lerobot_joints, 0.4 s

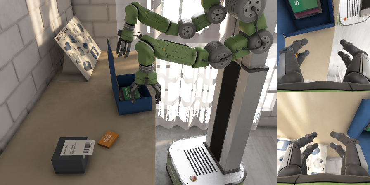R joints 13 -35 82 69 142 122 35, 492 -274 140, 31 1 -95, -1 100 0, 34, tips 18 -25 146, 18 25 146, -18 25 147, -18 -24 147. L joints -3 -30 89 50 54 -138 42, 464 167 112, 2 -4 -100, -97 25 -2, 86, tips 19 51 147, 18 -51 146, -18 -51 146, -18 51 147. Torso joints 755. Base. Camera 696 1065 754, -18 -82 -55, -97 23 -2
{"right_j1.pos": 13.2, "right_j2.pos": -35.2, "right_j3.pos": 82.4, "right_j4.pos": 69.1, "right_j5.pos": 142.2, "right_j6.pos": 122.3, "right_j7.pos": 35.5, "right_grip.pos": 27, "right_thumb_x.pos": 18.5, "right_thumb_y.pos": -24.6, "right_thumb_z.pos": 146.4, "right_index_x.pos": 18.4, "right_index_y.pos": 25.1, "right_index_z.pos": 146.2, "right_middle_x.pos": -18.4, "right_middle_y.pos": 24.9, "right_middle_z.pos": 146.7, "right_ring_x.pos": -18.4, "right_ring_y.pos": -24.5, "right_ring_z.pos": 146.7, "left_j1.pos": -3.2, "left_j2.pos": -29.9, "left_j3.pos": 88.8, "left_j4.pos": 49.8, "left_j5.pos": 54.3, "left_j6.pos": -137.6, "left_j7.pos": 41.8, "left_grip.pos": 68, "left_thumb_x.pos": 18.5, "left_thumb_y.pos": 51.3, "left_thumb_z.pos": 146.6, "left_index_x.pos": 18.4, "left_index_y.pos": -51.0, "left_index_z.pos": 146.4, "left_middle_x.pos": -18.4, "left_middle_y.pos": -50.9, "left_middle_z.pos": 146.5, "left_ring_x.pos": -18.4, "left_ring_y.pos": 51.2, "left_ring_z.pos": 146.5, "t1.pos": 755.2, "forward.pos": 0.0, "left.pos": 0.0, "turn_left.pos": 0.0}

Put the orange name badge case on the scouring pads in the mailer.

{"right_j1.pos": 13.1, "right_j2.pos": -34.9, "right_j3.pos": 82.3, "right_j4.pos": 68.9, "right_j5.pos": 142.2, "right_j6.pos": 122.2, "right_j7.pos": 35.6, "right_grip.pos": 27, "right_thumb_x.pos": 18.5, "right_thumb_y.pos": -24.8, "right_thumb_z.pos": 146.5, "right_index_x.pos": 18.4, "right_index_y.pos": 25.5, "right_index_z.pos": 146.3, "right_middle_x.pos": -18.4, "right_middle_y.pos": 24.5, "right_middle_z.pos": 146.0, "right_ring_x.pos": -18.4, "right_ring_y.pos": -24.8, "right_ring_z.pos": 146.0, "left_j1.pos": 7.5, "left_j2.pos": -10.4, "left_j3.pos": 75.9, "left_j4.pos": 43.5, "left_j5.pos": 51.1, "left_j6.pos": -137.1, "left_j7.pos": 17.3, "left_grip.pos": 69, "left_thumb_x.pos": 18.5, "left_thumb_y.pos": 51.5, "left_thumb_z.pos": 146.7, "left_index_x.pos": 18.4, "left_index_y.pos": -51.4, "left_index_z.pos": 146.4, "left_middle_x.pos": -18.4, "left_middle_y.pos": -50.8, "left_middle_z.pos": 146.5, "left_ring_x.pos": -18.4, "left_ring_y.pos": 50.9, "left_ring_z.pos": 146.5, "t1.pos": 755.2, "forward.pos": -0.1, "left.pos": -0.1, "turn_left.pos": 0.0}
